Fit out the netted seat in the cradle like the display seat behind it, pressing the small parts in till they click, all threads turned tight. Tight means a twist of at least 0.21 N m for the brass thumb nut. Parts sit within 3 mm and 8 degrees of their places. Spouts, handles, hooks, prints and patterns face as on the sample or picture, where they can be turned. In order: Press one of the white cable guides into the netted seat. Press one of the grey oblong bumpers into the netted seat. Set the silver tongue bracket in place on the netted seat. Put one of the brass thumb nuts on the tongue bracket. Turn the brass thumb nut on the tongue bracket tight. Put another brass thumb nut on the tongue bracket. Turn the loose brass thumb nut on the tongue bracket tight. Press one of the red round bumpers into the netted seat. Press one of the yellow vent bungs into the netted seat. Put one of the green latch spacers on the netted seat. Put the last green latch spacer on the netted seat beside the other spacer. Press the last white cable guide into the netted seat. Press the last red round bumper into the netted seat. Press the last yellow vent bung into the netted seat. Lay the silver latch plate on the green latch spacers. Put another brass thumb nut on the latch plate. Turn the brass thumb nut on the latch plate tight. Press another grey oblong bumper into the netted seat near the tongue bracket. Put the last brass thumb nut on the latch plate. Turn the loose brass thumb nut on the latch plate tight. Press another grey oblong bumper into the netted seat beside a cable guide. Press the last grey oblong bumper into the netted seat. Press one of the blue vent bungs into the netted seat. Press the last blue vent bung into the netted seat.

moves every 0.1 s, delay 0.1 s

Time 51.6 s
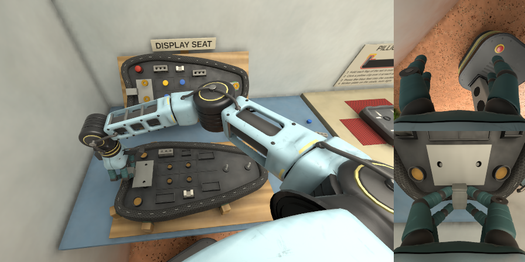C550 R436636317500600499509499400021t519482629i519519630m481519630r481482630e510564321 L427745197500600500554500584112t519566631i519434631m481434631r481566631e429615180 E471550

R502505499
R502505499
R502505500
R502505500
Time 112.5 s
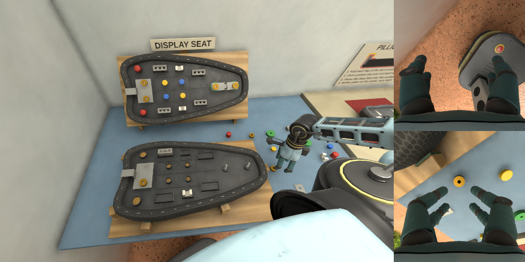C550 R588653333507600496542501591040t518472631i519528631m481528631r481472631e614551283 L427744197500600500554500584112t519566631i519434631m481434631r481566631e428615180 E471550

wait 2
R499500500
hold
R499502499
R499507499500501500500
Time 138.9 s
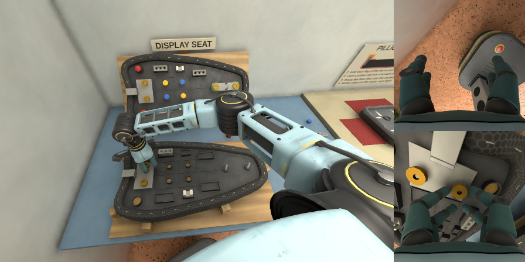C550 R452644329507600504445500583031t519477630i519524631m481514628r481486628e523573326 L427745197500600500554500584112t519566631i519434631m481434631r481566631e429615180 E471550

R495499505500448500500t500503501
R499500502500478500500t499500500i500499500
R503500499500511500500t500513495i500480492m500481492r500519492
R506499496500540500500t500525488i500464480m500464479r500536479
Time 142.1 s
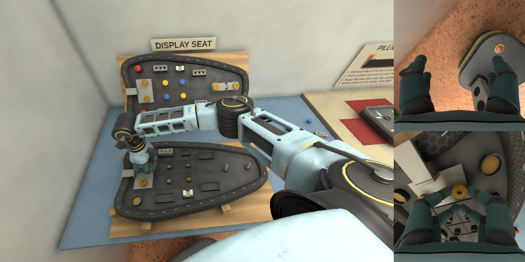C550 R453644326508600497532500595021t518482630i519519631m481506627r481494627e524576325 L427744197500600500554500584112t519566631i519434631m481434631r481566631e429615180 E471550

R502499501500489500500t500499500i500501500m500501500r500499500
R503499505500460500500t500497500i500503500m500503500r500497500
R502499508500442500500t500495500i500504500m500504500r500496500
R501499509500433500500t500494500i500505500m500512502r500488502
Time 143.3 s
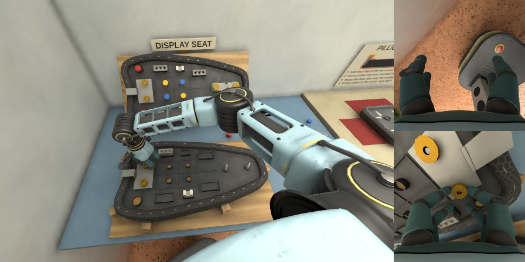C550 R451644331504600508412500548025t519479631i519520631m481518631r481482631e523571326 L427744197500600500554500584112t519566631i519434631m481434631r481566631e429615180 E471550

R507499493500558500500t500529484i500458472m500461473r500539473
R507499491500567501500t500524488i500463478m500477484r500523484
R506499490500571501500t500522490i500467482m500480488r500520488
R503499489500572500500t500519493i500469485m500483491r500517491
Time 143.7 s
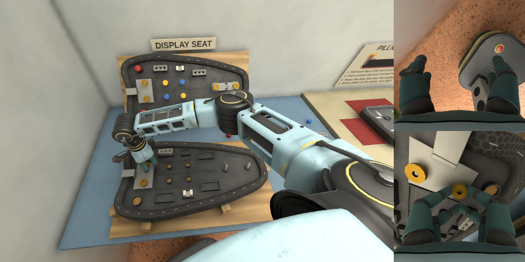C550 R453644328508600503466500594020t519482630i519518630m481505626r481495626e523573326 L427744197500600500554500584112t519566631i519434631m481434631r481566631e429615180 E471550

R501499489500571500500t500518493i500472486m500485492r500515492e501513496
R500499490500564500500t500516494i500474488m500487493r500513493e501511497
R499499492500552500500t500512496i500481492m500491495r500509495
R500499496500522500500t500504499i500493498m500497499r500503499
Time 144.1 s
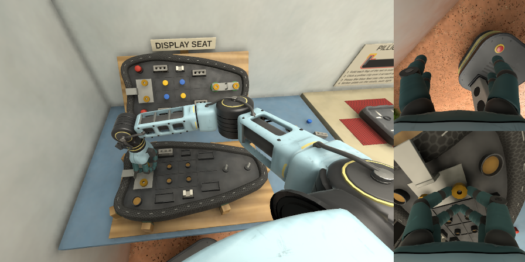C550 R453644325508600497538500593021t519482630i519518630m481506627r481495626e524577325 L427744197500600500554500584112t519566631i519434631m481434631r481566631e428615180 E471550

R502499501500490500500t500499500i500501500m500501500r500499500
R503499505500460500500t500497500i500503500m500503500r500497500
R503499508500442500500t500495500i500504500m500504500r500496500
R501499509500433500500t500493500i500505500m500512502r500488502
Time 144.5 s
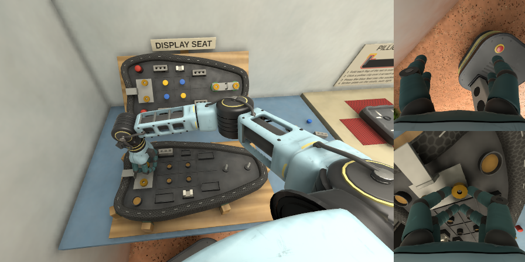C550 R453644327509600499511500599027t519479630i519522631m481508627r481492627e524575326 L427744197500600500554500584112t519566631i519434631m481434631r481566631e428615180 E471550

R499500510500429500500t500497500i500503500m500514503r500486503
R497500509500428500500m500512503r500488503
R496500508500429500500t500503501i500495500m500502503r500498503
R495499507500436500500t500503501i500496500
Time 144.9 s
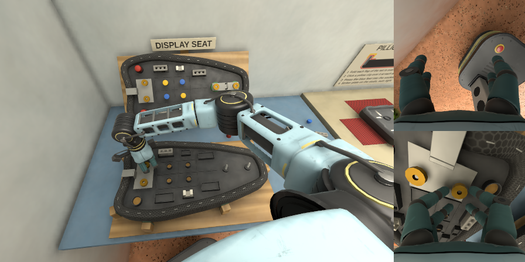C550 R452644330507600505437500577032t519476630i519524631m481521630r481479630e523572326 L427744197500600500554500584112t519566631i519434631m481434631r481566631e429615180 E471550

R496499505500448500500t500504501i500495500m500497501r500503501
R499499502500478500500t500505500i500502500
R503499499500511500500t500508498i500488497m500488496r500512496
R506500496500540500500t500517493i500473489m500473488r500526488
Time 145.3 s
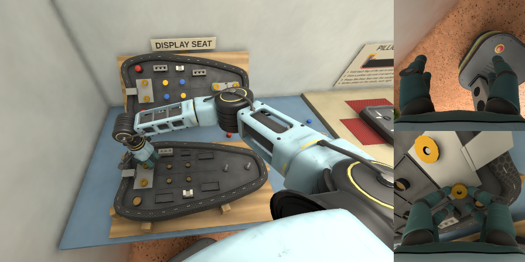C550 R451644331504600507412500548026t519480631i519521631m481518631r481482631e523571327 L427744197500600500554500584112t519566631i519434631m481434631r481566631e428615180 E471550

R507500493500558500500t500522489i500466482m500468481r500532481
R506499491500567500500t500515494i500475489m500484492r500516492
R505499490500571500500t500512496i500480492m500492496r500509496
R503499489500572500500t500509497i500484494m500496498r500505498
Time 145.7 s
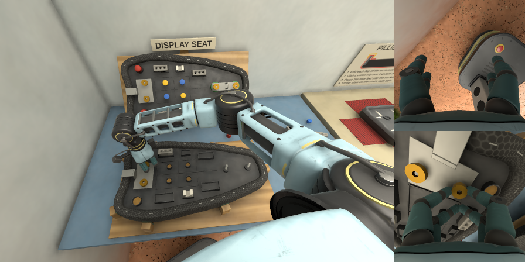C550 R453644328508600503466500594021t518482630i519519630m481505627r481494627e523573326 L427744197500600500554500584112t519566631i519434631m481434631r481566631e428615180 E471550

R502499489500571500500t500507498i500487496m500498499r500502499e503512497
R500499490500564500500t500505498i500490496m500501500r500499500
R499499492500554500500t500504499i500492497m500502501r500498501
R499499494500536500500t500503499i500493498m500503501r500498501
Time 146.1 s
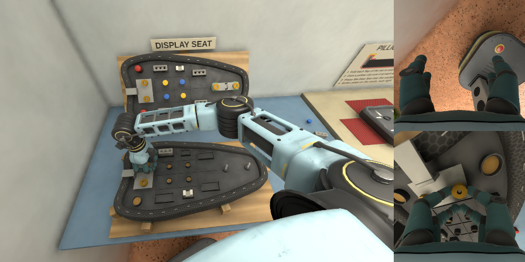C550 R453644325508600496538500592023t518481630i519519631m481507628r481493627e524577325 L427744197500600500554500584112t519566631i519434631m481434631r481566631e429615180 E471550

R500499496500520500500t500506498i500490497m500499500r500501500
hold
Rt500503499i500493498m500502501r500498501
Rt500502500i500495499m500504502r500496502
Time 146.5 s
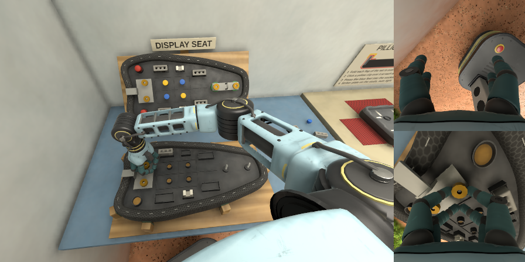C550 R452644325507600495554500584023t518481630i519520631m481508628r481493628e524577325 L427744197500600500554500584112t519566631i519434631m481434631r481566631e429615180 E471550

hold
Ri500494498
R502500500500493500500t500501500i500496499m500500499r500500499
R502500502500479500500t500500499i500499500m500499499r500501499
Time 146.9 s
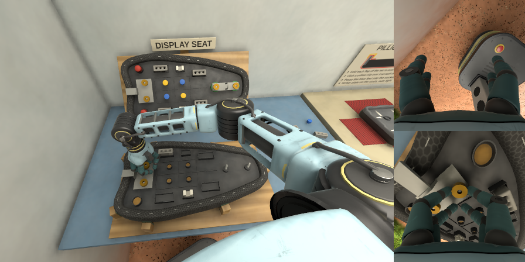C550 R452644325508600495552500585024t518480631i519520631m481511629r481489629e524577325 L427744197500600500554500584112t519566631i519434631m481434631r481566631e429615180 E471550

R503500504500462501500t500498500i500502500m500501500r500500499
R503499507500447501500t500496500i500504500m500503500r500497500
R502499509500436500500t500493500i500506500m500510501r500489501
R500499510500431500500t500495501m500511502r500488502
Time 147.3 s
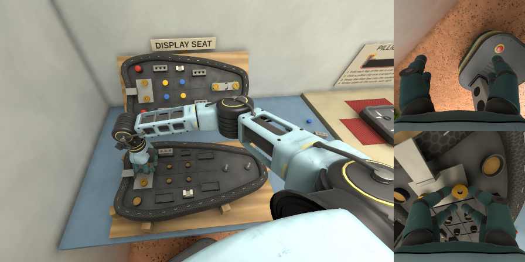C550 R453644327508600499504500600031t518476631i519524631m481514629r481487629e524575326 L427744197500600500554500584112t519566631i519434631m481434631r481566631e428615180 E471550

R498499510500429500500t500499501i500501500m500510502r500490502
R496499509500428500500t500501500m500507501r500494501
R496500508500431500500r500496501
R495500506500439500500
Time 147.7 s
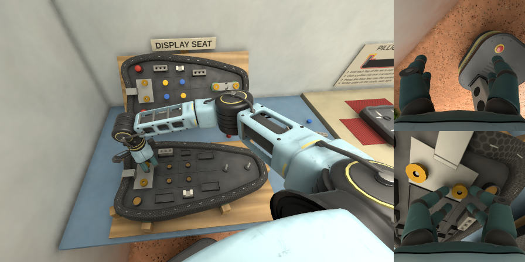C550 R452644330507600505438500579034t518475631i519525631m481523631r481477631e523573326 L427744197500600500554500584112t519566631i519434631m481434631r481566631e429615180 E471550

R496500504500453500500
R498500501500471500500
hold
hold
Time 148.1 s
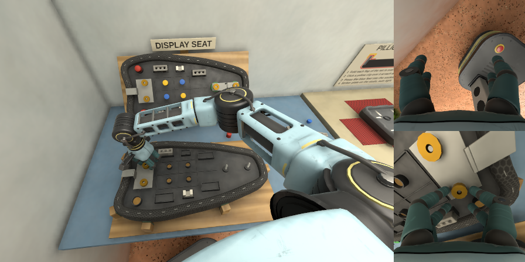C550 R450644331504600508408500539034t518475631i519525631m481524631r481476631e523571327 L427744197500600500554500584112t519566631i519434631m481434631r481566631e428615180 E471550

R501499500
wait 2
R501499500500498500500
R500499501500497500500t500504500i500495500m500496500r500505500
R501499501500497501500t500510500i500490500m500490500
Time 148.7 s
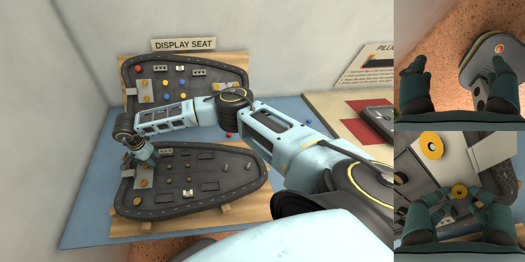C550 R450644331504600508407501537033t518476631i519525631m481524631r481476631e523571327 L427744197500600500554500584112t519566631i519434631m481434631r481566631e429615180 E471550

Rt500507500i500495500r500505500
R501500500t500502500i500495500m500496500r500505500
Rt500499500i500499500m500497500r500505500
Rt500507498i500490497m500492498r500508498
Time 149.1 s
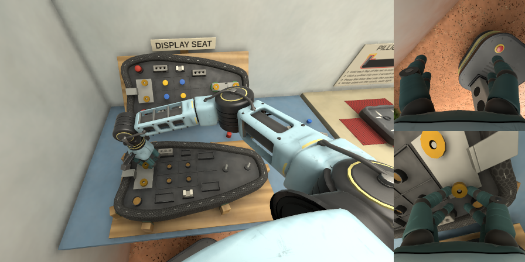C550 R450644332503600508406500535023t518481631i519520632m481516631r481481631e523571327 L427744197500600500554500584112t519566631i519434631m481434631r481566631e428615180 E471550

Rt500524490i500468483m500470484r500530484
Rt500536479i500453464m500456465r500543466
R501499499500501500500t500537476i500451460m500462465r500538466
R502499499500509500500t500533480i500454465m500468473r500532473
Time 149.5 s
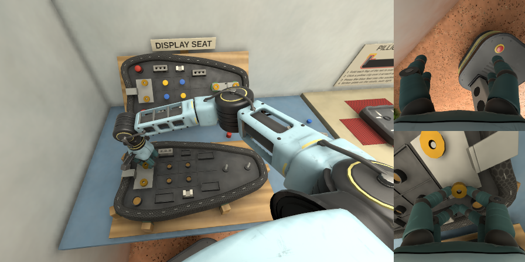C550 R450644331503600508406500535019t518483631i519517631m481504626r481494627e523571327 L427744197500600500554500584112t519566631i519434631m481434631r481566631e428615180 E471550

R503499498500518500500t500531482i500456468m500470476r500530476
R504499498500526500500t500530483i500457469m500471477r500529477
R504499497500530500500m500472477r500529478
R504499497500528500500i500457470m500472478r500528478
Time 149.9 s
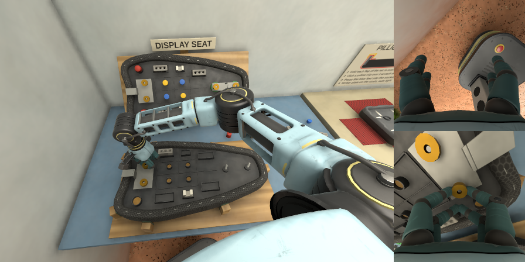C550 R451644331504600507415500552019t518483630i519518631m481504626r481494627e523571327 L427744197500600500554500584112t519566631i519434631m481434631r481566631e428615180 E471550

R504499497500526500500
R503499498500523500500
R503499498500522500500t501529484i500458471r500528479
R503499497500521500500
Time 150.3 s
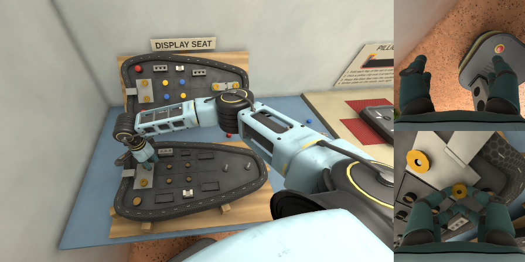C550 R452644330506600506431500572019t518483630i519518631m481504626r481494627e523572326 L427744197500600500554500584112t519566631i519434631m481434631r481566631e428615180 E471550

R503499497500521500500
R502499497500521500500
R502499497500522500500
R502499497500522500500
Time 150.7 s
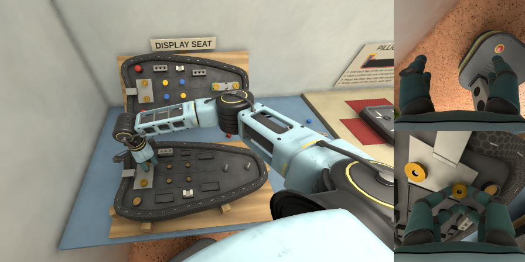C550 R452644329507600504452500588019t518483630i519518631m481504626r481494627e523573326 L427744197500600500554500584112t519566631i519434631m481434631r481566631e428615180 E471550

R502499497500522500500
R502499497500522500500
R502499497500521500500
R501499497500521500500
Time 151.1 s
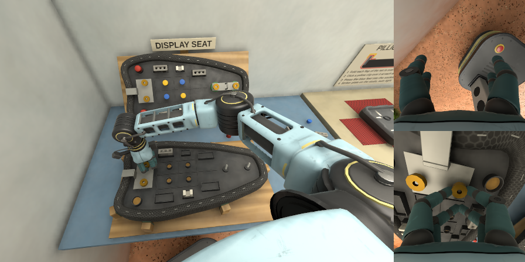C550 R453644328508600503472500596019t518483630i519518631m481504626r481494627e523573326 L427744197500600500554500584112t519566631i519434631m481434631r481566631e428615180 E471550

R501499497500521500500
R501499497500522500500
R501499497500522500500
R501499497500522500500
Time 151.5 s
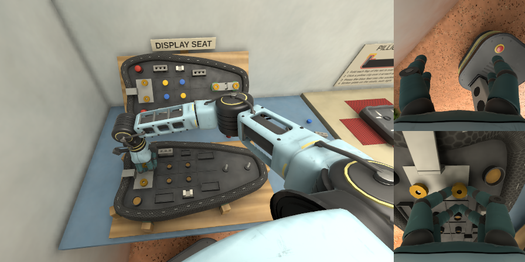C550 R453644327509600501498500600019t518483630i519518631m481504626r481494627e523574326 L427744197500600500554500584112t519566631i519434631m481434631r481566631e428615180 E471550

R501499497500522500500e501506498
R500499497500522501500
R500499497500522501500
R500499497500522501500
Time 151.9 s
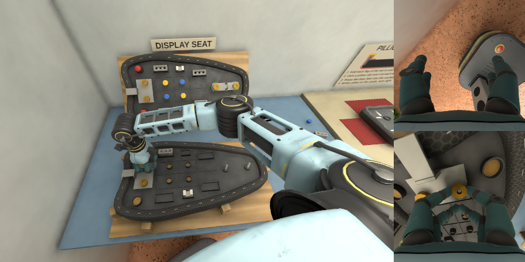C550 R453644326509600499518500598019t517483630i519518631m481504626r481494627e524576325 L427745197500600500554500584112t519566631i519434631m481434631r481566631e429615180 E471550

R500499497500522500500i499457470
R500499497500523500500
R500499497500522500500
R500499497500517500500t502530483i499457469m500472477r500529478
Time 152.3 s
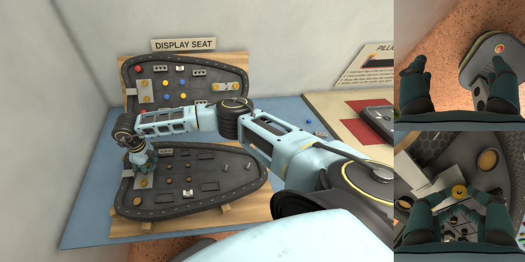C550 R453644325508600497540499592019t517482630i519518631m481504626r481494627e524577325 L427745197500600500554500584112t519566631i519434631m481434631r481566631e429615180 E471550

Ri499456468m500471477r500529477
R501499499t503531483i499456468
Ri498456467m500471476r500530476
Rt503531482i498456467
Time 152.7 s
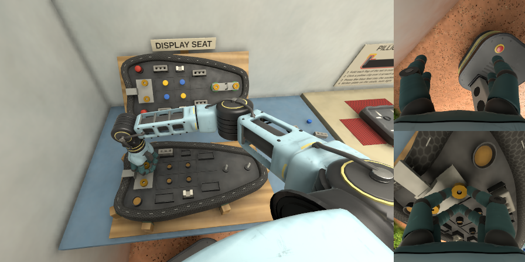C550 R452644325508600496552499586020t516482630i519518631m481504626r481494627e524577325 L427745197500600500554500584112t519566631i519434631m481434631r481566631e429615180 E471550

Ri498456467
Rt501519492i499472486m500482489r500518489
Rt500502499i500497499m500498499r500502499
Rt500498500i500502500m500502500r500498500
Rt500496500i500504500m500504500r500497500
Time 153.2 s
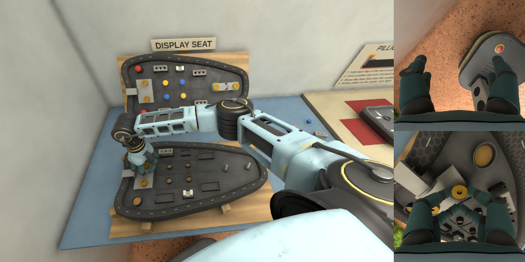C550 R452644325508600496552499585024t516480631i519520631m481505627r481492627e524577325 L427745197500600500554500584112t519566631i519434631m481434631r481566631e429615180 E471550

Rt501494500i500506499m500512501r500490501
Rt501493500i500506500m500514503r500488503
Rt502497500i500503500m500514503r500488503
Rr500491502
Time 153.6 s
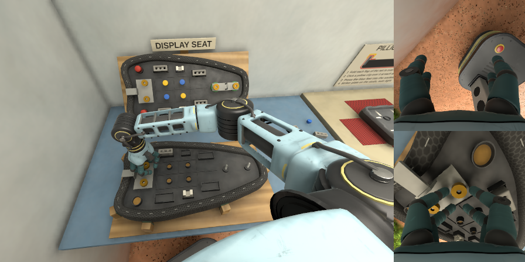C550 R452644325508600496553499585036t517474631i519526631m481518629r481482629e524577325 L427745197500600500554500584112t519566631i519434631m481434631r481566631e429615180 E471550

R501496499i500499500m500506501r500494501
R501489499m500504501r500496501
R505479502i500501500m500504501r500496501
R512468506500499501500i500501500
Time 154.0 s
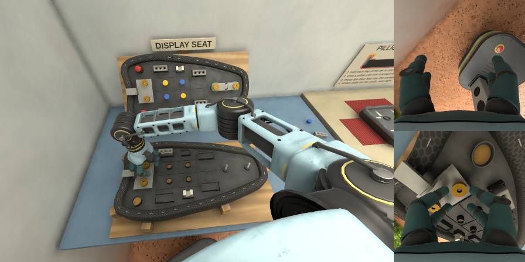C550 R452641325507600496553499585035t518474631i519525631m481524630r481476631e524576326 L427745197500600500554500584112t519566631i519434631m481434631r481566631e429615180 E471550

R525466514500496501500
R542473525501492500500
R557483534502489500500
R566490540502487500500
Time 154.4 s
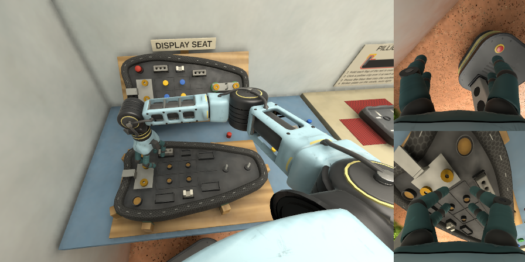C550 R463632332507600498547499588036t518474631i519526631m481526631r481474631e536572330 L427745197500600500554500584112t519566631i519434631m481434631r481566631e429615180 E471550

R571493542502486500500
R572494543502485500500
R573495543502485501500
R573495543502485501500
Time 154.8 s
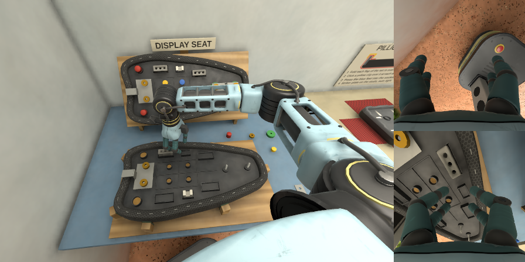C550 R486630346506600501532497595036t518474631i519526631m481526631r481474631e558568331 L427745197500600500554500584112t519566631i519434631m481434631r481566631e428615180 E471550

R573495543503485501500
R572495542503485500500
R572495542503485500500
R572495542502485501500
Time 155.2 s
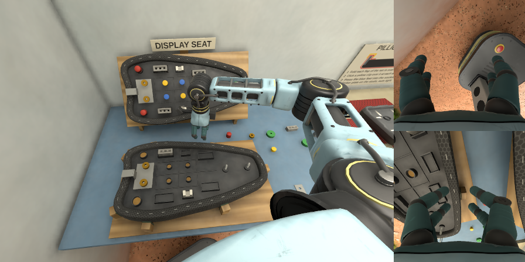C550 R506629358504600504518495598036t518474631i519526631m481526631r481474631e572566328 L427745197500600500554500584112t519566631i519434631m481434631r481566631e428615180 E471550

R572495543502485501500
R572495543503485501500
R569501541503486501500
R562512536502488501500
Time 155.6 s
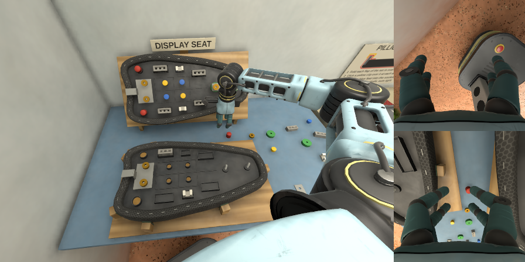C550 R532628374500600507499493600036t518474631i519526631m481526631r481474631e588562320 L427744197500600500554500584112t519566631i519434631m481434631r481566631e428615180 E471550

R550529529502491501500
R533549519
R518560510501497500500
R507560503
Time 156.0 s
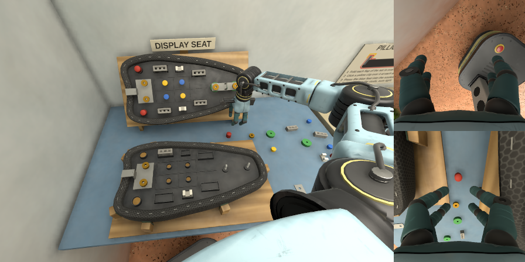C550 R545641382499600508492492599036t518474631i519526631m481526631r481474631e589565319 L427744197500600500554500584112t519566631i519434631m481434631r481566631e428615180 E471550

R502549500
R500535498
R499521497
hold
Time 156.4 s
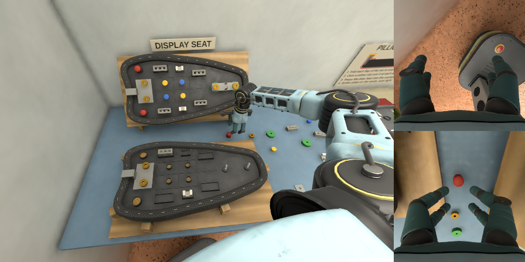C550 R546654383499600508491492599036t518474631i519526631m481526631r481474631e586569320 L427744197500600500554500584112t519566631i519434631m481434631r481566631e428615180 E471550

hold
hold
hold
hold
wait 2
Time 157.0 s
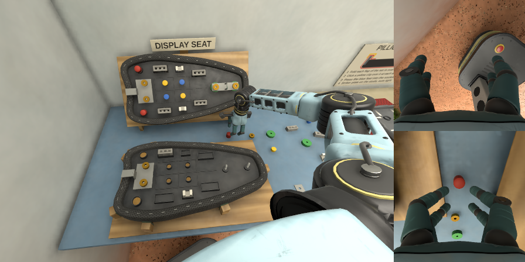C550 R546655383499600509491491599036t518474631i519526631m481526631r481474631e586570320 L427744197500600500554500584112t519566631i519434631m481434631r481566631e428615180 E471550

R499499499
R498499499
hold
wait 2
R500502499
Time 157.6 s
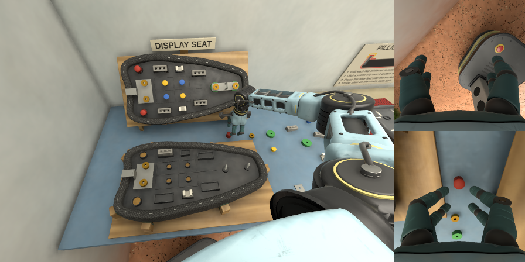C550 R545655383499600509491491599036t518474631i519526631m481526631r481474631e586570320 L427744197500600500554500584112t519566631i519434631m481434631r481566631e428615180 E471550

R499506499
R499512499
R499515500
R500517501
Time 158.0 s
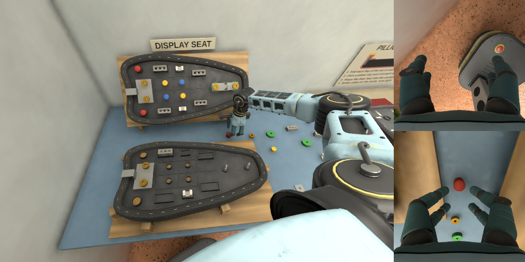C550 R545658383499600508491492599036t518474631i519526631m481526631r481474631e584571320 L427744197500600500554500584112t519566631i519434631m481434631r481566631e428615180 E471550

R500517500
R500514500
R500510500t500505500i500495500m500495500r500505500
Rt500509500
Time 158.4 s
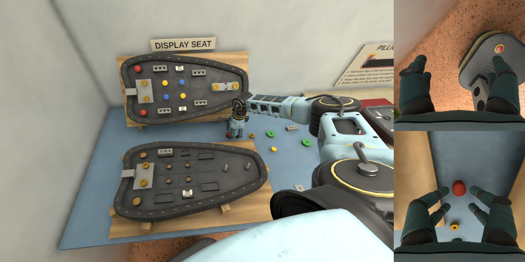C550 R545663383499600508491491599034t518475631i519525631m481525631r481475631e582574321 L427744197500600500554500584112t519566631i519434631m481434631r481566631e428615180 E471550

R500503499t500504500i500495500r500505500
Rt500504500i500495500m500496500r500505500
R500500499t500503500i500495500m500496500r500505500
Rm500496500
